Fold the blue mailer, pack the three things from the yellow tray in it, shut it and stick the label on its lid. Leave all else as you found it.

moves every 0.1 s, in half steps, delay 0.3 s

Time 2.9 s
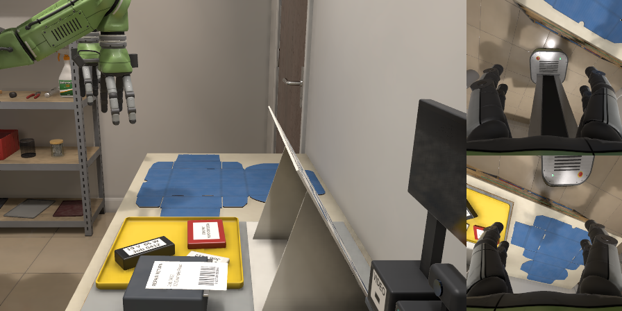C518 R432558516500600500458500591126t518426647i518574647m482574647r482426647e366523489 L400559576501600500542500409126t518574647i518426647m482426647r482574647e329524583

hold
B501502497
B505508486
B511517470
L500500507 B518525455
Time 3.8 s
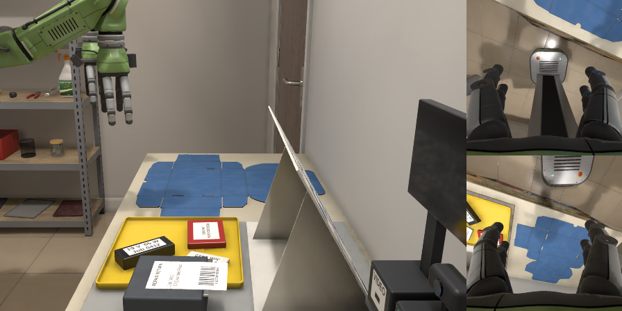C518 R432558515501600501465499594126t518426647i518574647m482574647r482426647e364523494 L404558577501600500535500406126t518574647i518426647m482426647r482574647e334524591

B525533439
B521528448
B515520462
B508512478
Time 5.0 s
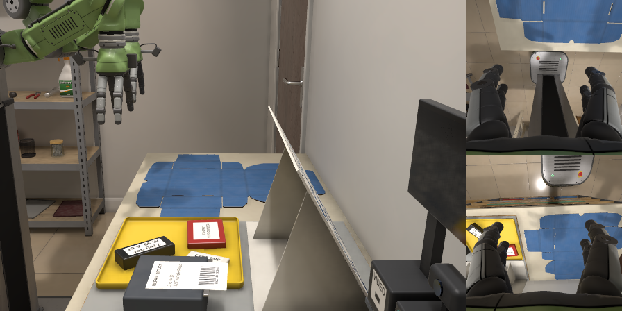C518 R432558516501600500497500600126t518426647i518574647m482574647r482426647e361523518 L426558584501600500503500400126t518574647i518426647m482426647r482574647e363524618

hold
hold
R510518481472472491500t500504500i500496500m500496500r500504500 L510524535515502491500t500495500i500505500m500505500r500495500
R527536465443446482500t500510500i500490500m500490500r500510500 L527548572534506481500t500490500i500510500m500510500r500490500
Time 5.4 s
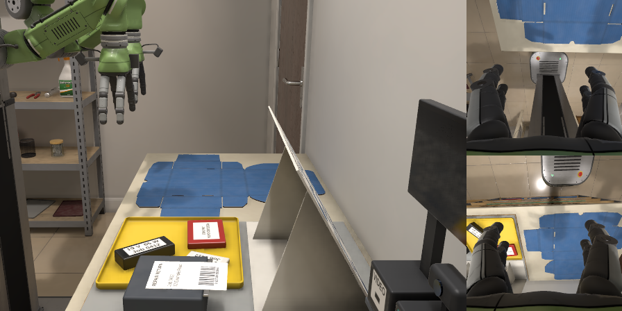C518 R433558517500600500497500600126t518426647i518574647m482574647r482426647e361523518 L427559584501600500503500400126t518574647i518426647m482426647r482574647e363524619

R546532473435436474500t500512500i500488500m500488500r500512500 L534552587541508477500t500488500i500512500m500512500r500488500
R560518489440434468500t500510500i500489500m500489500r500511500 L534548590543508475500t500490500i500511500m500511500r500489500
R573504512444430461500t500507500i500489500m500489500r500511500 L539542590543510471500t500493500i500511500m500511500r500489500
R578496537450428455500t500505500i500489500m500489500r500511500 L543534588544514466500t500495500i500511500m500511500r500489500
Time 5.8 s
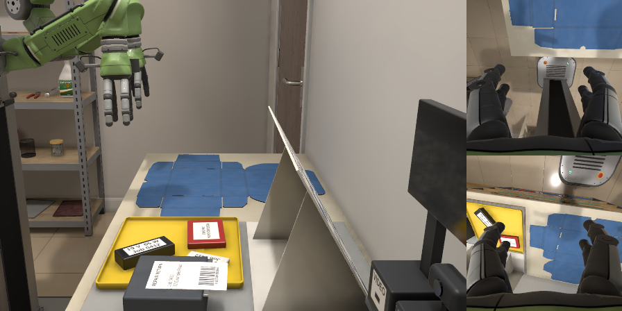C518 R437563511512596476473527592117t518433647i518567647m482567647r482433647e358532515 L430565595509598515501515401118t518567647i518433647m482433647r482567647e360530620

R576494567459426454500t500505500i500489500m500489500r500511500 L547524581544518462500t500495500i500511500m500511500r500489500
R569498588463424454500t500506500i500489500m500489500r500511500 L549514571540520457500t500494499i500511499m500511499r500489499
R558518598464424460500t500507499i500489495m500489495r500511495 L549504556534520455500t500493500i500511495m500511495r500489495
R547542588459426468500t500508500i500489491m500489491r500511491 L549496542531522453500t500492500i500512490m500512490r500488490
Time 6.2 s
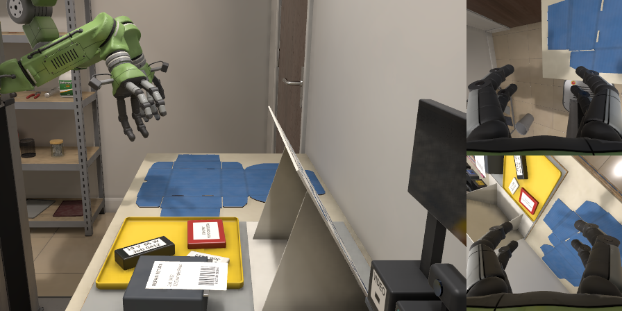C518 R454563516556572459449569551094t518443647i518553647m482553647r482447647e353542508 L440573615532585543500545411095t518557647i518447647m482447647r482553647e353539624

R547566538440440478500t500509499i500488485m500488485r500512485e484506485 L546488525525524452500t500491499i500513485m500513485r500487485e451520523
R556576484422456487500t500509496i500490488m500490488r500510488 L540482512519528450500t500491495i500510488m500510488r500490488
R565556449412470492500t500509492i500496493m500496493r500504493 L535474501514530449500t500491492i500504493m500504493r500496493
R572522435407476492500t500509489i500497497m500497497r500503497 L533466493510532449500t500491489i500502498m500502498r500498498
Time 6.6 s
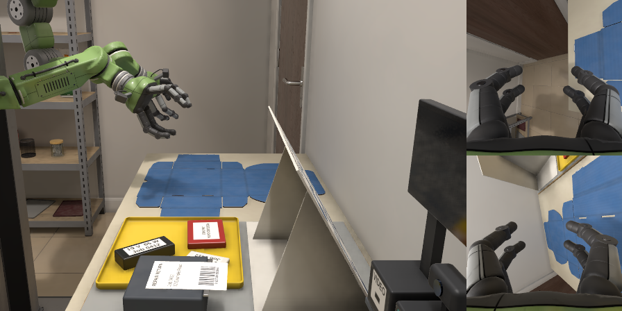C518 R466566533586547478453588506074t518450646i518540643m482540643r482460643e350545503 L450573626559561553504564423074t518550647i518460642m482460642r482540642e346542628

R574492446408476490500t500511489i500501500m500501500r500499500 L533456483510534449500t500489489
R574472465409472488500t500510497i500493497m500493497r500507497 L532448473510536452500t500490498i500509497m500509497r500491497
R568460487411466490500t500497502i500499500m500499500r500501500e530518527 L539442463517538456500t500503504i500501500m500501500r500499500e484504487
R561456506411462490500t500498499 L548440455524540463500t500502500
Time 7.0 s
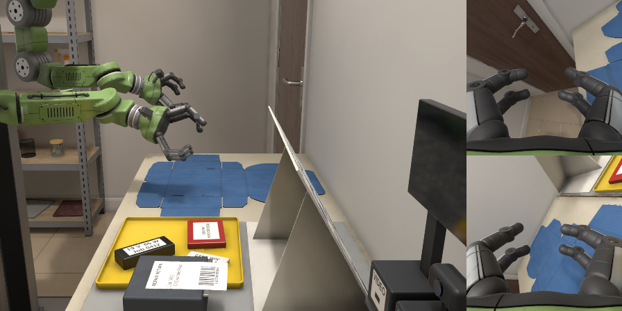C518 R480577525594526479466574442053t518462639i518531631m482531631r482469631e351548509 L459567626586528543514568428053t518537639i518469631m482469631r482531631e336544630

R551456524413458486500t500501495i500502501m500502501r500498501 L561452447534542477500t500500494
R540466538417454488500t500506496i500493497m500493497r500507497 L567468441544542491500t500495496i500506498m500506498r500494498
R526478548417452491500t500500499i500501500m500501500r500499500 L565496437551542507500t500501498i500499500m500499500r500501500
R513492554419450492500t500501499i500497499m500497499r500504499 L556520436553542518500t500499499i500502499m500502499r500498499
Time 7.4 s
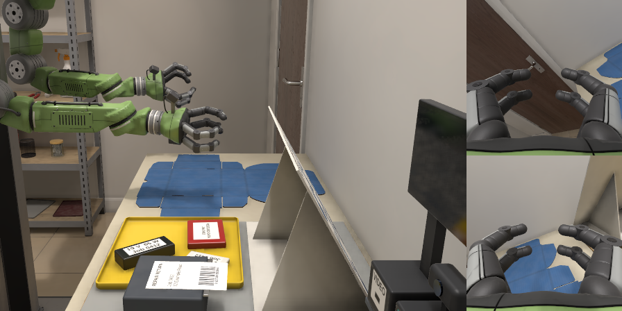C518 R496568523599507492491521403047t518466636i518529631m482529631r482471631e358552516 L468553618598495519517572433046t518534637i518472630m482472630r482528630e333546625

R498506554421448493500i500504501m500504501r500496501 L542538436554544523500i500496501m500496501r500504501
R486518551420446495500 L525550440555544526500
R471530541421444496500 L508560448552544530500
R461536530424440496500 L492568454551546531500
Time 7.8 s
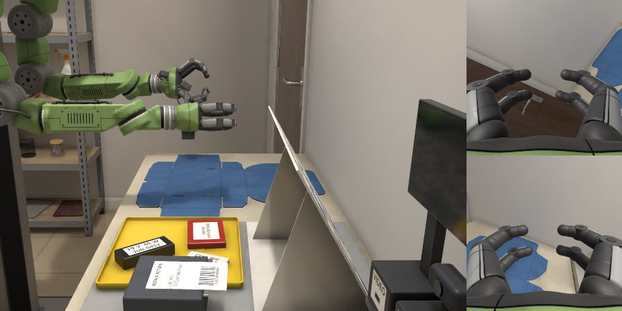C518 R502564534597504525524460411042t518469632i518527630m482527630r482473630e364554517 L482552604599496486498592460043t518532632i518473630m482473630r482527630e343552618

R452544519426438497500 L478570464550546533500
R444548509426438497500 L467570471550548533500
R437552494426436499500 L456566483548550532500
R431554481428434501500 L445562493550550530500
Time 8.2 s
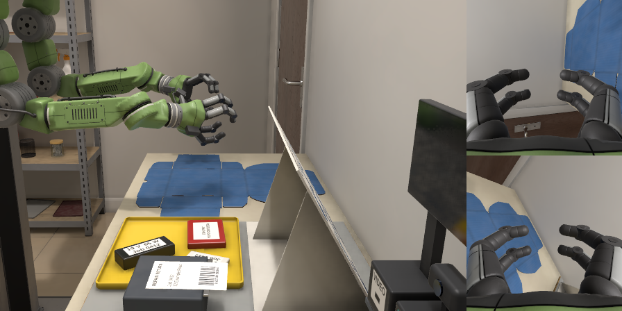C518 R496570544580524555549420464043t518471631i518529630m482529630r482470630e369554518 L485566592588527460472596503043t518530631i518471630m482471630r482529630e353554616

R425552458430434502500 L437556504548552529500
R420546436430432504500 L431550517548556529500
R421538420435432508500 L431542532548556529500
R423530409438434510500 L432532542549556527500
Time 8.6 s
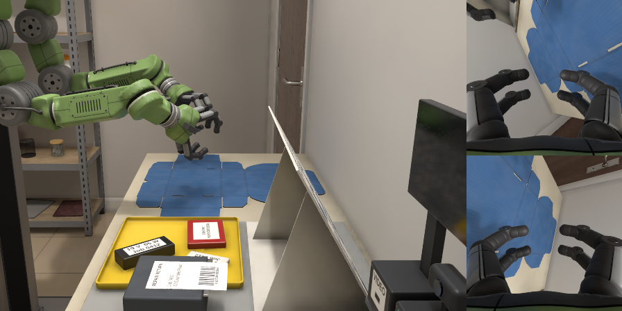C518 R482583544552556564547418534043t518471631i518530630m482530630r482470630e374553517 L475582587561562449461578549044t518530631i518470630m482470630r482530630e361554616

R426522401441434514500 L435522555548558525500
R432516403445440514500 L441514561544556524500
R457508438465462510500 L464506541528534516500
R484502477 L486500515510514507500
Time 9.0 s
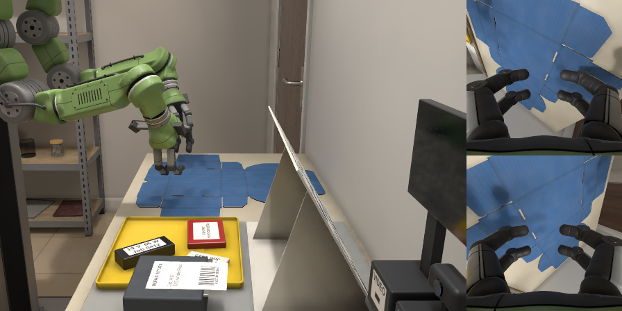C518 R462593524517588543513454588043t518471631i518530630m482530630r482470630e379551515 L457593595522590462480542588044t518530631i518470630m482470630r482530630e369551616

L496500502
hold
R497498501
hold
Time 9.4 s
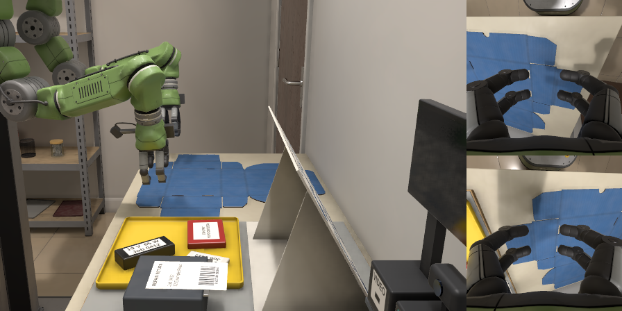C518 R455595513504596527494474596043t518471631i518530630m482530630r482470630e380550515 L451595603506596474497526597044t518530631i518470630m482470630r482530630e372550616

hold
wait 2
R481532507499500504500 L484534492499500504500
R465566513496502509500 L470568483502500508500
R470584516487502506500 L476582482512500508500
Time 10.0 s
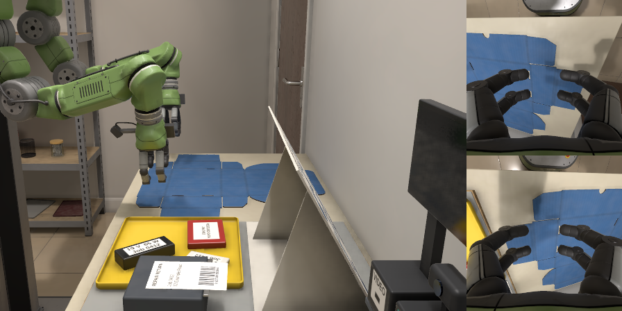C518 R455595513504596526494474596043t518471631i518530630m482530630r482470630e380550515 L451595603506596474497526597044t518530631i518470630m482470630r482530630e372550616

R484582513480500501500 L487580487519500503500
R493560510484500499500 L494560491514500500500
R497534505 L498532496506500499500
R497514505 L498514496
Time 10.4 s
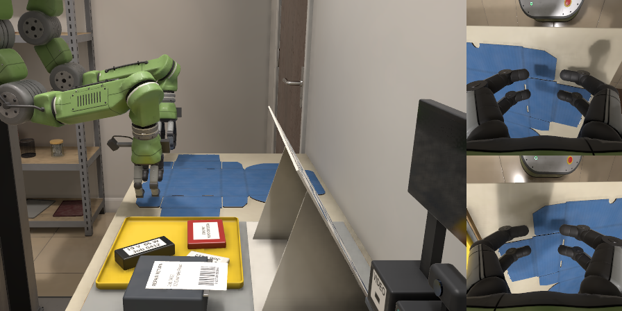C518 R450607515500598522496478597043t518471631i518530630m482530630r482470630e375553517 L447607600501598478496522597044t518530631i518470630m482470630r482530630e370552616

R497504508t500499500 L496506492
R497504515 L497506486
R497504519r500500501 L499506480
R497504515 L498506484t500501501
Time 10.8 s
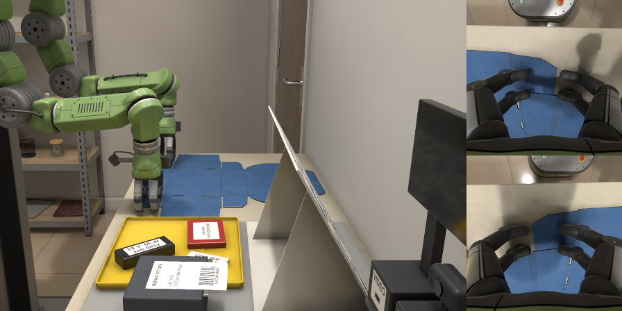C518 R450616516500599515496485599043t518471630i518530630m482530630r482470630e373555517 L446616599501599485496515599043t518530630i518470630m482470630r482530630e369554616

R497504508t500501501 Lt500499501r500500501
R498500506504500501500i500497499m500497499r500504499 L498500492494500501500i500503499m500503499r500496500
R497494508506500502500t500504500i500494499m500494499r500507498 L496496495493500500500t500496500i500506498m500506498r500493498
R490496519 L492496509r500492498
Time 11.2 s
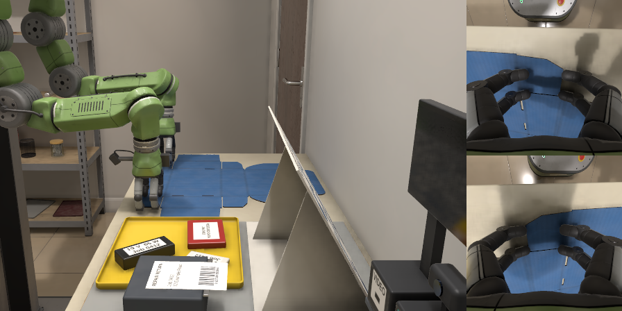C518 R449616518500599514496486599046t518468630i518530630m482530630r482468631e373555517 L446616597501599486496514599046t518532630i518470630m482470630r482532630e370554616

R484498532 L486498522
R477498542 L480498530i500501500m500501500
R474498547503502499500 L477498535
R475498546 L478498533
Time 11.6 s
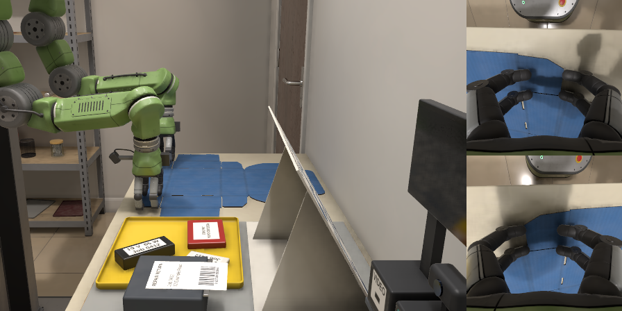C518 R449615520499599516496484599042t518467631i518525629m482525629r482468631e372555517 L446615598501599484496516599042t518533631i518475629m482475629r482532630e369554616

R481496540i500501500m500501500r500506499 L482496527r500494498
R489486528t500504499i500502500m500502500r500505499 L490486512500502500500i500499501m500499501r500495499
R497476515t500503499i500503500m500503500r500504499 L496478499t500497500i500498501m500498501
R499492497 L499492504500500500500r500496500
